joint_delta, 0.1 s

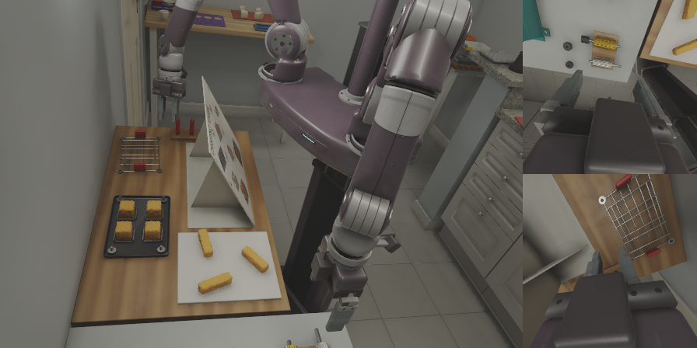R joints 51 23 62 75 31 29 -129, 310 -410 136, 14 22 -96, 77 -64 -4, 32. L joints 37 23 30 101 0 26 -61, 344 403 227, -1 0 -100, -40 -92 1, 94. Torso joints 894. Base. Camera 753 642 822, -51 -61 -61, -83 54 15

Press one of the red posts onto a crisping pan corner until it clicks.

R584528489462442549388500 L499500500500499499502500 B500500500
